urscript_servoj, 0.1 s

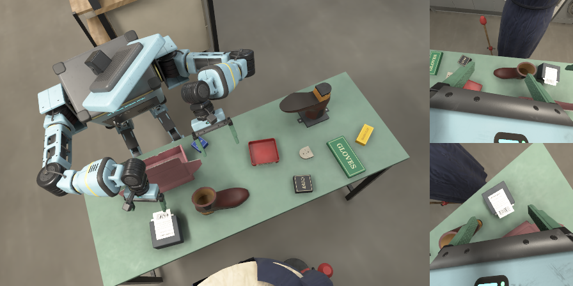R joints 129 15 -84 81 -100 103 93, 586 -79 269, 30 -17 -94, -49 -87 0, 110. L joints 135 49 -71 108 -104 97 43, 555 250 409, 67 1 -74, -15 -98 -14, 110. Torso joints 411. Base. Camera 970 134 1376, -41 10 -91, 45 89 -10
servoj([2.2517, 0.2630, -1.4656, 1.4169, -1.7394, 1.8001, 1.6246]) # right
rq_move(0) # right
servoj([2.3629, 0.8540, -1.2320, 1.8771, -1.8098, 1.6851, 0.7584]) # left
rq_move(0) # left
set_torso([0.411])
set_base([0.000, 0.000, 0.0000])

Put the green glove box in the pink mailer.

servoj([2.3626, 0.8533, -1.2323, 1.8761, -1.8102, 1.6846, 0.7581]) # left
set_base([0.010, 0.030, 0.0243])
